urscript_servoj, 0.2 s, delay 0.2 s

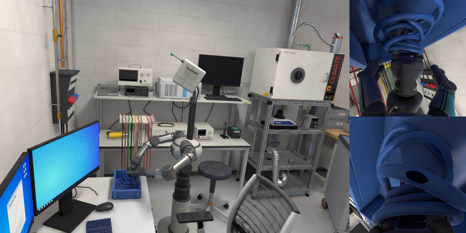R joints 91 -14 40 46 116 35 33, 460 51 780, 38 18 -91, -82 -39 -42, 0, tips 0 26 73, 8 0 94, -8 4 96. L joints 75 44 80 99 40 11 100, 427 50 847, 55 -69 -46, 82 38 42, 74, tips 0 43 96, 8 -42 97, -8 -42 97. Torso joints 276. Camera 500 1701 1756, -21 -94 -26, -98 20 8
servoj([1.5855, -0.2492, 0.6911, 0.7977, 2.0172, 0.6063, 0.5696]) # right
rq_move(255) # right
set_thumb([0.000, 0.026, 0.073]) # right
set_index([0.008, 0.000, 0.094]) # right
set_middle([-0.008, 0.004, 0.096]) # right
servoj([1.3031, 0.7707, 1.3910, 1.7312, 0.6917, 0.1911, 1.7422]) # left
rq_move(29) # left
set_thumb([0.000, 0.043, 0.096]) # left
set_index([0.008, -0.042, 0.097]) # left
set_middle([-0.008, -0.042, 0.097]) # left
set_torso([0.276])

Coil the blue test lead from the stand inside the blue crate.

servoj([1.5866, -0.2487, 0.6918, 0.7989, 2.0177, 0.6074, 0.5684]) # right
rq_move(120) # right
set_thumb([0.000, -0.020, 0.093]) # right
set_index([0.008, 0.041, 0.096]) # right
set_middle([-0.008, 0.029, 0.094]) # right
servoj([1.2978, 0.7466, 1.3910, 1.7013, 0.6921, 0.1854, 1.7418]) # left
rq_move(30) # left
set_index([0.008, -0.042, 0.096]) # left
set_middle([-0.008, -0.042, 0.096]) # left
